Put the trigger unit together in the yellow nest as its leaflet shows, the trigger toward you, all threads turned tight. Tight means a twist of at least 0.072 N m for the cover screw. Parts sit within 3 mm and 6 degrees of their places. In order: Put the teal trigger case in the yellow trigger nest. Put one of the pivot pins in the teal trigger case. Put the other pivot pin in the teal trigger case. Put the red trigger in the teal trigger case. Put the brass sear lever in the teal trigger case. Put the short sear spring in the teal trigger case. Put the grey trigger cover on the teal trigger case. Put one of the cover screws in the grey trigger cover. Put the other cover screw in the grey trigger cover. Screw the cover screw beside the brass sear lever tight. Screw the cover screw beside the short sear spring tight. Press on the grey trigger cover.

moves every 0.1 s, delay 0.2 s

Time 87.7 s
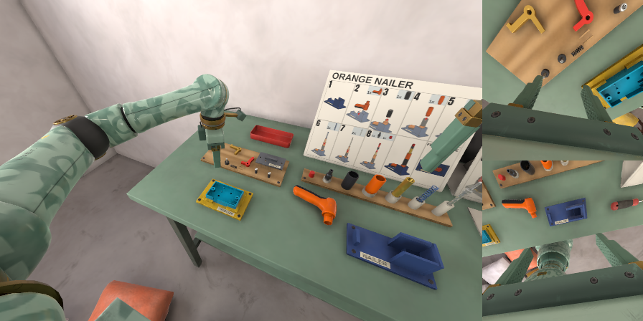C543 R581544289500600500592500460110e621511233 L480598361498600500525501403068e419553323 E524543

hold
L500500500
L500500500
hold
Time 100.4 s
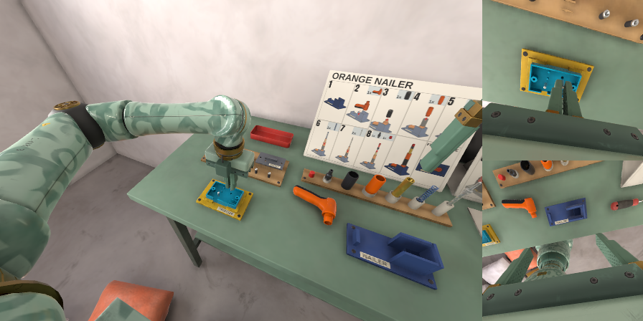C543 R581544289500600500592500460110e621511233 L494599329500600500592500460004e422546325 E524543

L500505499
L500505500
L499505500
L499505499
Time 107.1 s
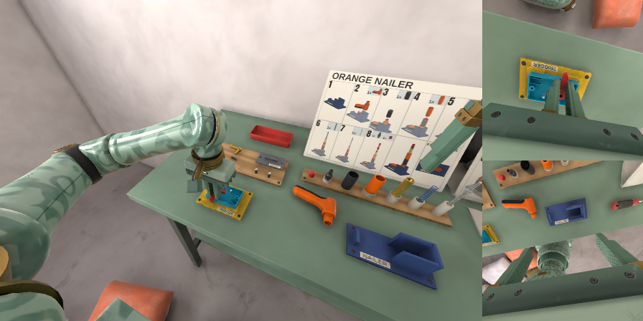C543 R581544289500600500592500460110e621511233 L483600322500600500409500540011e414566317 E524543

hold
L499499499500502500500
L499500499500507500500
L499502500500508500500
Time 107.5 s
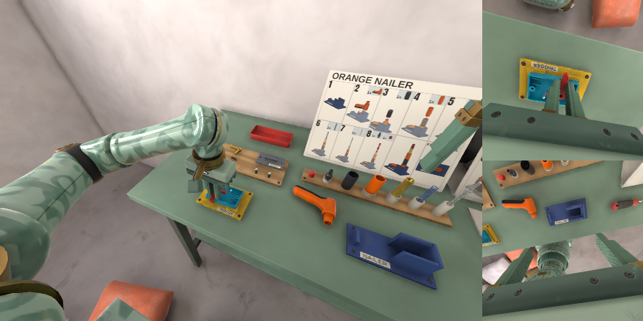C543 R581544289500600500592500460110e621511233 L483600322499600500409499542011e414566318 E524543

L500504500
L500505499
L499505499
L499505499
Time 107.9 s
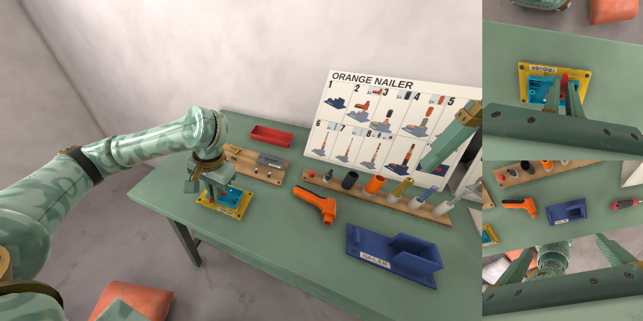C543 R581544289500600500592500460110e621511233 L483601322499600500413499549011e414567317 E524543

L500505500
L500504500
hold
hold
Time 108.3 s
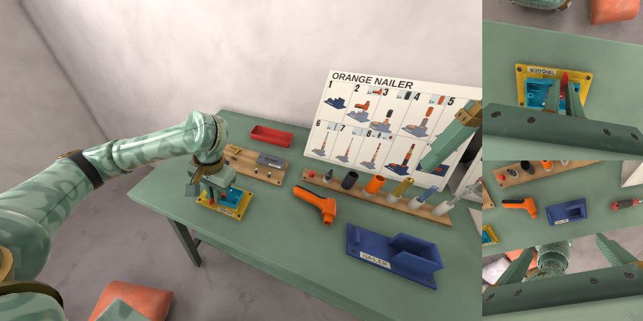C543 R581544289500600500592500460110e621511233 L483604322499600500413499549011e414569316 E524543

hold
L500499499500500500510
L500499499500500500506
hold
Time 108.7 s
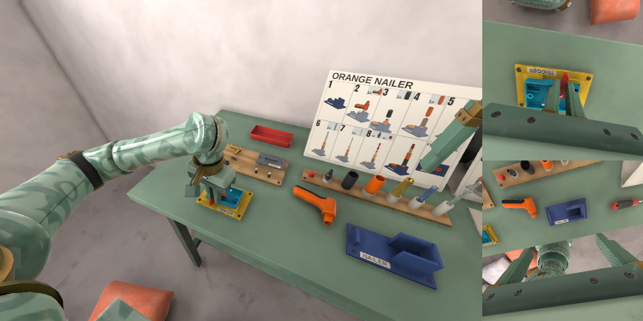C543 R581544289500600500592500460110e621511233 L483604322499600500413499549012e414569316 E524543

hold
L500496502
L501488505
L505487517
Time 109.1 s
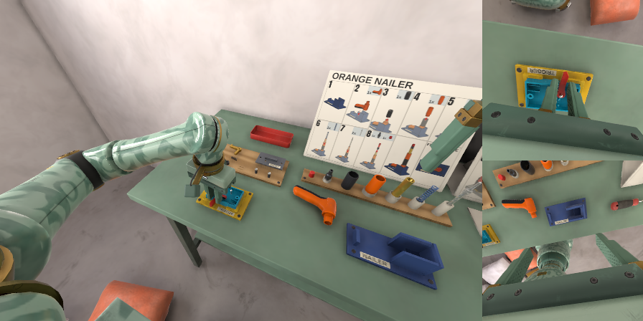C543 R581544289500600500592500460110e621511233 L483603322499600500413499549017e414569316 E524543

L510494536e513493508
L514499549
L515501555
L515501557500500499500
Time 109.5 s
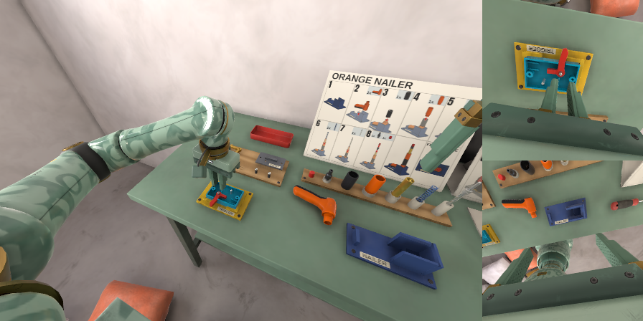C543 R581544289500600500592500460110e621511233 L486600334499600500413499549017e417566319 E524543

L515500558e534499508
L515500557e538496508
L515499554502500499500e543496506
L512500544e540495503
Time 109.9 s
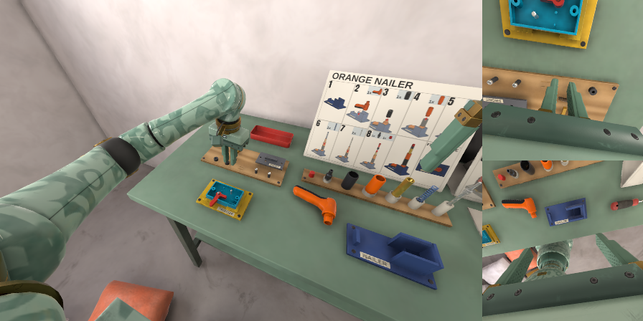C543 R581544289500600500592500460110e621511233 L493600359499600499413500549017e431565323 E524543

L508500530
L504500517
L502500507
hold
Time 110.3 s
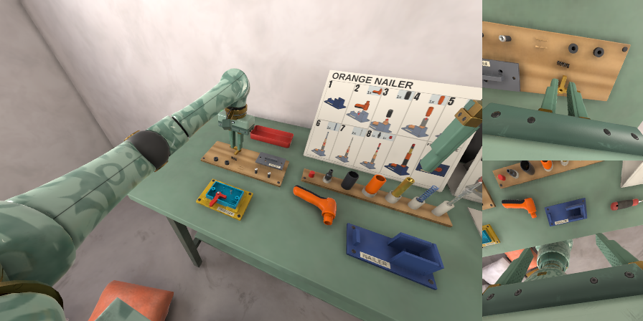C543 R581544289500600500592500460110e621511233 L498600376500600499413500549017e448562325 E524543

hold
hold
L499506499500501500500
L499513498500502500500
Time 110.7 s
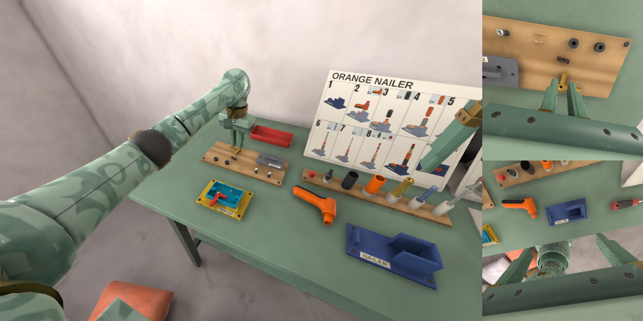C543 R581544289500600500592500460110e621511233 L498600377500600500413500549017e450562325 E524543

L499514498500502500500
L499512499
L500507499
L500502499
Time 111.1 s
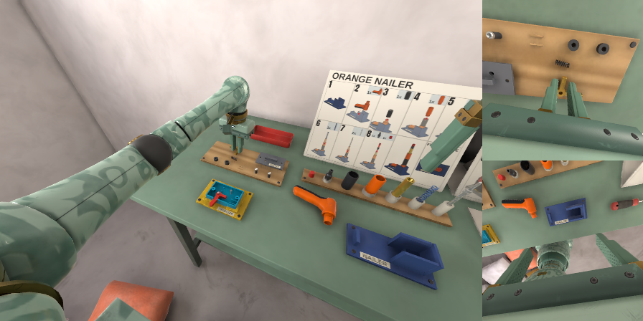C543 R581544289500600500592500460110e621511233 L498605377500600500414500551017e450564324 E524543

hold
hold
L500499499500500500489
hold
hold
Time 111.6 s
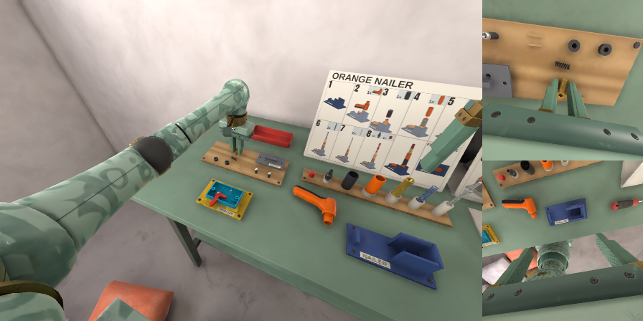C543 R581544289500600500592500460110e621511233 L498607376500600500414500551017e450565323 E524543

hold
L499494500
L499485499500500500497
L499481488500499500500
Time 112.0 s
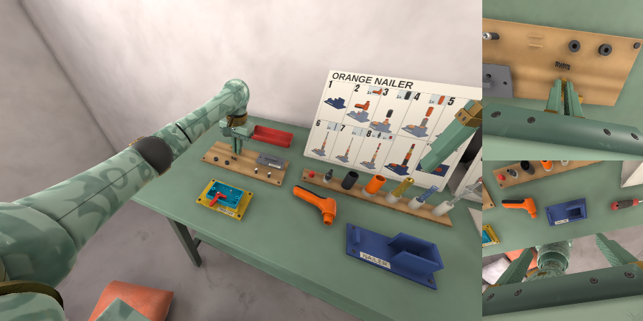C543 R581544289500600500592500460110e621511233 L498607376500600500414500551007e450565323 E524543

L497483470500498500500
L495489455500497500500
L494495445500497500500
L494499441499496500500
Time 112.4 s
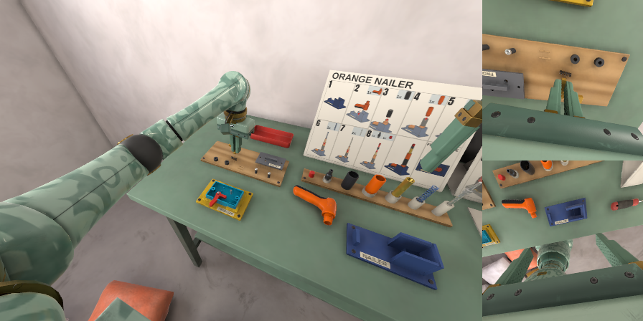C543 R581544289500600500592500460110e621511233 L497599368500600501413500549007e444564324 E524543

L493501440498496500500
L493501442498496500500
L494500445498496501500
L495500454e489497498
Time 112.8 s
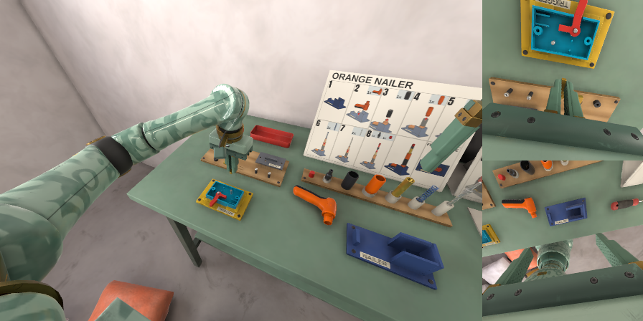C543 R581544289500600500592500460110e621511233 L494599342501600502410500544007e428564322 E524543

L497500468499498500500
L498500481
L499500492
hold
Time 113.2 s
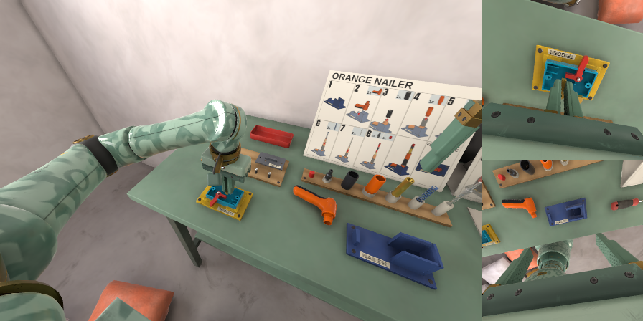C543 R581544289500600500592500460110e621511233 L492599325500600501408500540007e422563321 E524543

hold
hold
L500500498
L500502498
L500504499
